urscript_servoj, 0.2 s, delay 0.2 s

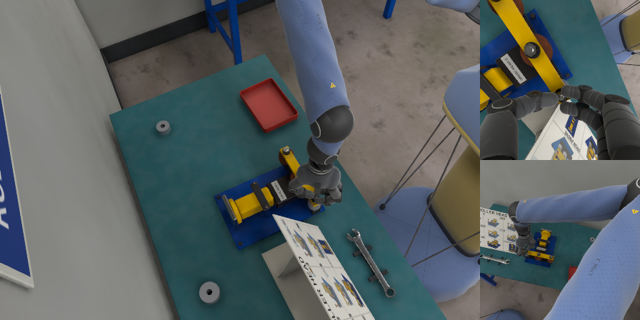R joints 114 24 -123 122 -59 6 34, 617 -66 119, 0 1 -100, -86 51 0, 3, tips 0 -15 158, 15 11 160, -15 11 160. Torso joints 750. Base. Camera 909 352 1182, -11 -50 -86, -93 35 -8
servoj([1.9869, 0.4189, -2.1525, 2.1315, -1.0345, 0.1126, 0.6007])
rq_move(250)
set_thumb([0.000, -0.015, 0.158])
set_index([0.015, 0.011, 0.160])
set_middle([-0.015, 0.011, 0.160])
set_torso([0.750])
set_base([0.000, 0.000, 0.0000])

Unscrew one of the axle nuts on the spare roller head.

servoj([2.0285, 0.3914, -2.2099, 2.1284, -0.9732, 0.1371, -0.1638])
rq_move(255)
set_thumb([0.000, -0.008, 0.155])
set_index([0.015, 0.004, 0.156])
set_middle([-0.015, 0.005, 0.157])
